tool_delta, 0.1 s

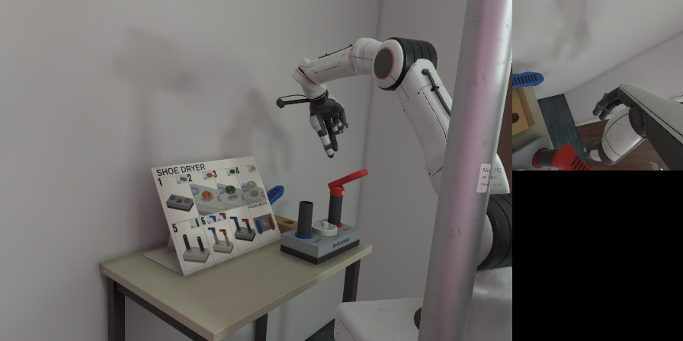R 262 171 1355, 38 93 -1, 23 -9 97, 65, tips 21 23 177, 33 110 178, 9 109 178, -14 57 94, -31 55 84. Camera 481, 1 19 98, 100 -6 0

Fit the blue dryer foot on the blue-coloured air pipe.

R503522487490505484499t500500500i500499500m500500500r500501500l500500500
